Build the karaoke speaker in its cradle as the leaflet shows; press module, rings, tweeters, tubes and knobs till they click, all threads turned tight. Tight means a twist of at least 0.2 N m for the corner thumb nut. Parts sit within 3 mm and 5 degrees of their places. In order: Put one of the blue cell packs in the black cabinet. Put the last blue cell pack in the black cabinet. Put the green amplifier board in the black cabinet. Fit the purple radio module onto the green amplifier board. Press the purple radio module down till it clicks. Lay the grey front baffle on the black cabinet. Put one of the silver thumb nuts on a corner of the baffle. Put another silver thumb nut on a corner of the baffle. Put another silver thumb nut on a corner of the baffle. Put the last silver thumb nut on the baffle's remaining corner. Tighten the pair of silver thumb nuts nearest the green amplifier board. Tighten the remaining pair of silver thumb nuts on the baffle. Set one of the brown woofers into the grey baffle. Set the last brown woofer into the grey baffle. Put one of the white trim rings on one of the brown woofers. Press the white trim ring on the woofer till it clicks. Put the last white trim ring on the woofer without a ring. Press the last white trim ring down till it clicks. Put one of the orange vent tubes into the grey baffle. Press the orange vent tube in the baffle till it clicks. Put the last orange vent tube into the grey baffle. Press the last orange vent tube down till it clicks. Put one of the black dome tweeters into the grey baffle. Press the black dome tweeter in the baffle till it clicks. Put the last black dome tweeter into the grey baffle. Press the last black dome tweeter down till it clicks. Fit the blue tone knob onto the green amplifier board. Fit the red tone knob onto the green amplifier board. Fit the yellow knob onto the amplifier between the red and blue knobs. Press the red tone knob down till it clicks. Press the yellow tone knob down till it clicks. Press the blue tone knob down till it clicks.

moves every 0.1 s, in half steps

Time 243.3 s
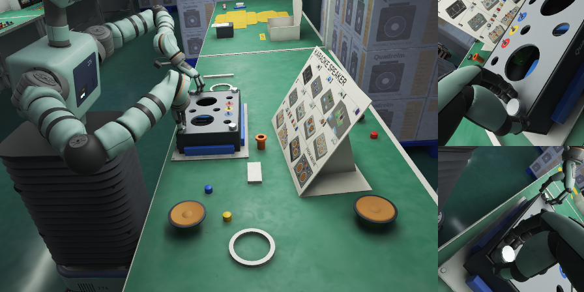C533 R459632479500600499483501599032t512517605i518562605m503562606e417600402 L464632548498600500404498528032t513483604i517438606m503438605e428576630

R499498499500392500500 L501496499501392499500
R497496500500392500500 L500496500503392500500
R499496501500408500500 L500494500504408498500
R500496500499450499500 L499494501504450498500
R497496500
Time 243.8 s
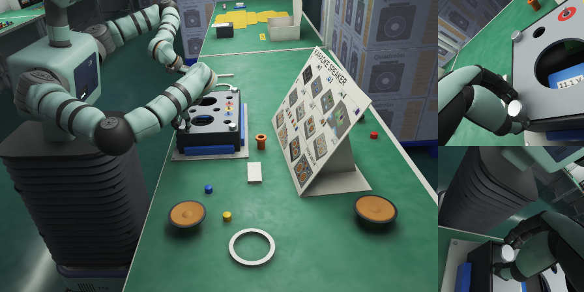C533 R460631478500600500421500561032t512517605i518562605m503562606e430597415 L465631548500600500410500456032t513483604i517438606m503438605e442568610

hold
hold
Rt500505500i500495500m500495500 Lt500496500i500506500m500504500
Rm500494500 Lt500495500m500505500
R497498500499502501500t500505500i500495500m500494500 L499498499500502500500i500507500
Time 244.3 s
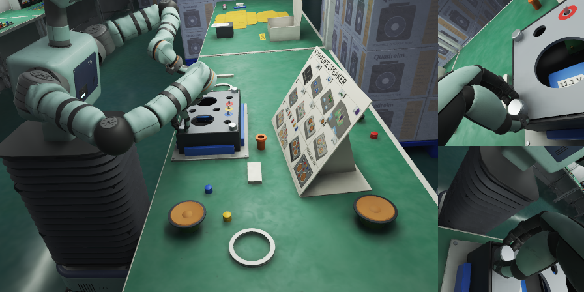C533 R460632478500600499421500562024t513521605i518558605m504557606e430597415 L465631548499600500410500456024t513479604i517443606m503442605e442568610

Rt500505500i500495500m500494500 Lt500496500i500506500m500505500
R497496500500502500500t500499500i500495500m500494500 L497498500500502500500t500496500i500507499m500505500
Rt500499500i500495500m500499500 Lt500501500i500501499m500505500
R497496500500504500500t500503500i500499500m500498499 L496498502500502500500t500499500i500504499m501500500
Rt501511498i499496499m500496498 L497498500500504500500t500491498i500508498m501501499
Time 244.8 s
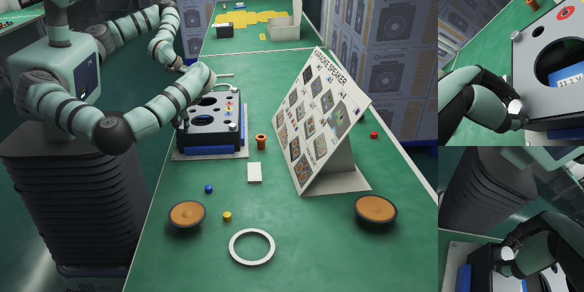C533 R459631478499600499423500564020t512521605i518554606m503554606e430597415 L465631548500600500409500458020t513479605i518445606m503446605e442568610

R497498500500508500500t502517495i499492497m500493497 L497496500500508500500t501484495i500513496m500504498
R497498500500520500500t501515496 L496496499500518500500t501483495i499513496m500505498
R497496500499554499500t501515496i500491497m500493498 L496496499500554500500i499513496
R496496502499588499500e453522454 L496496502500588500500
R497496503500604497500t501515495m501492497 L496496502499604499500t501483495i499514496m501505498
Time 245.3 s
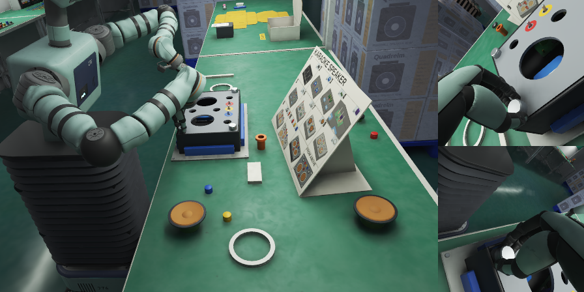C533 R459632479499600498463501593017t512523605i518552605m503554606e423600408 L464631548499600501400499507017t513476604i518447606m503446605e436575621

R499496501501608499500t502518495i499490497m501492497 L496498502497608500500t501482494i499515495
R497496500501608499500t502520494m501491497 L494498503499608501500
R497496500500608497500t503520493i499489496 L496498502499608501500
R499498501501606499500m501490496 L497498503497608500500
R499498501501606499500i498488496e496486496 L500496503497608500500
